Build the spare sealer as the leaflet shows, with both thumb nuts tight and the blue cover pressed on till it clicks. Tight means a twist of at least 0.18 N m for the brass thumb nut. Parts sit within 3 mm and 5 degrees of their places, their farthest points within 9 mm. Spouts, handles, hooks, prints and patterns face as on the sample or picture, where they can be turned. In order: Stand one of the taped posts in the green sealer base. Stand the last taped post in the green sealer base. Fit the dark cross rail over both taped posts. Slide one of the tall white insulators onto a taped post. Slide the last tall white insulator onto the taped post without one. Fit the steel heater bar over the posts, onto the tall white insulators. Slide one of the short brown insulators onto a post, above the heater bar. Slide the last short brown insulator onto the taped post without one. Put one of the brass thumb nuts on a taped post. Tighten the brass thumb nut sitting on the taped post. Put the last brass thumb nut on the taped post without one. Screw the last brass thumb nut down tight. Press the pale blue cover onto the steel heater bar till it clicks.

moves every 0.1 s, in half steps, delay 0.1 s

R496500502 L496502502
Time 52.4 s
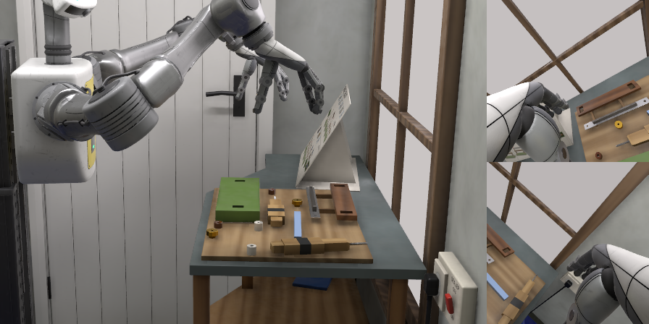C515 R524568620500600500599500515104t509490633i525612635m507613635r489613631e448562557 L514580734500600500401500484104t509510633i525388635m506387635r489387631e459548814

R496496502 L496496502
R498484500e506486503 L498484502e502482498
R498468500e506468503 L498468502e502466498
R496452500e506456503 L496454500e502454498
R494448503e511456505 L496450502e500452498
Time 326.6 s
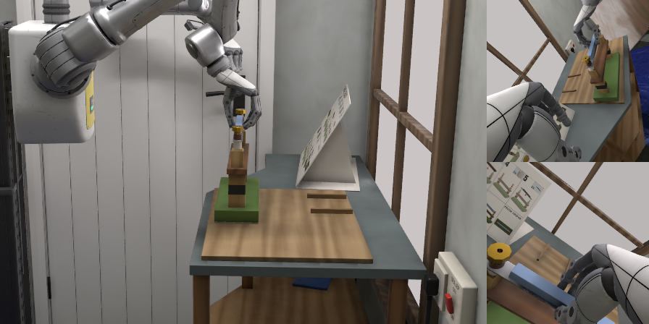C515 R500596720496600501600504494023t515527634i528565634m506566635r489567631e484495651 L487580816500600500437500578020t514474634i516424635m507453580r489457571e387530851

Rt500501500i497505501
Rt500502500
R498500496
R500490496t500501500
R500476498t500501500
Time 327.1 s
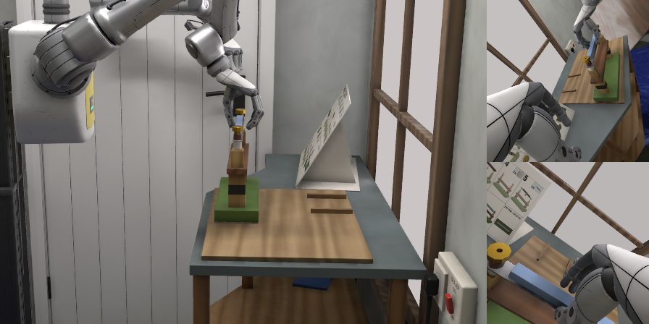C515 R500596720496600500600504494029t515527634i525573635m507573635r489574631e484495651 L487580816500600500437500578020t514474634i516424635m507453580r489457571e387530851

R500454498
R501440492t500499500i500502500m500502500r500501500
R506442463t499495500i500505500m500505500r500505500
R510460430500500498500t499492500i500508500m500508500r500508500
R515478406t498490499i500510500m500510500r500511500e481484408
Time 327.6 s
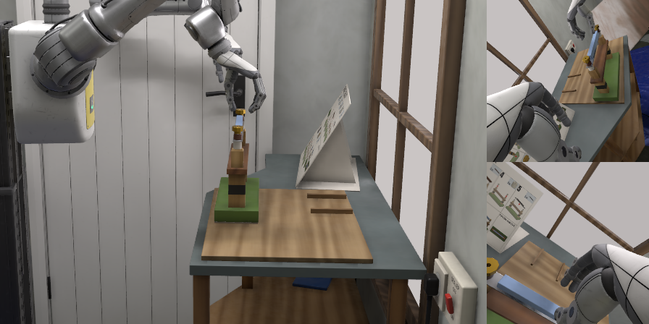C515 R501583715496600500600504494035t514525634i525576635m507576635r489577631e481490643 L487580816500600500437500578020t514474634i516424635m507453580r489457571e387530851

R518490397t498489499i500511500m500511500r500511500
R515496395t498489500i500511500m500511500r500511500
R515500395500500498500t498491500i500509500m500509500r500509500
R515500395e467508397
R517500395
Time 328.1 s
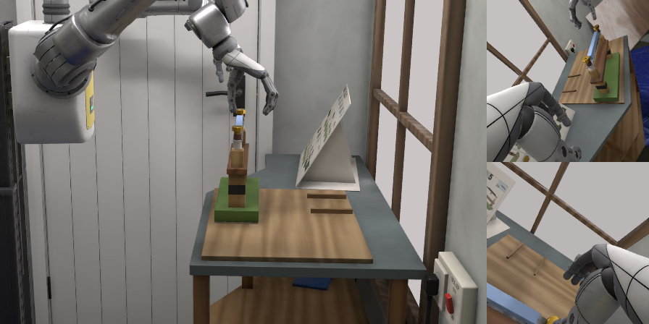C515 R506581689498600501600502494066t512510634i525592636m507592635r489593632e476489616 L487580816500600500437500578020t514474634i516424635m507453580r489457571e387530851

R517498395498502498500
R517500393
R515500393
R515502395500500498500e440528409
R516502399
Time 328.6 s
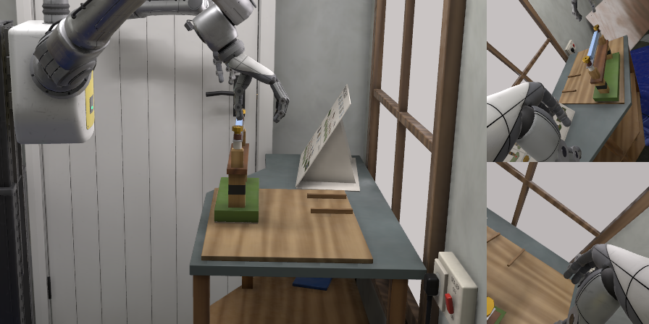C515 R510580665499600501600501494068t512509634i525593636m507593635r489594631e464495589 L487580816500600500437500578020t514474634i516424635m507453580r489457571e387530851

R515500407
R511500426
R508500449
R503502473
hold
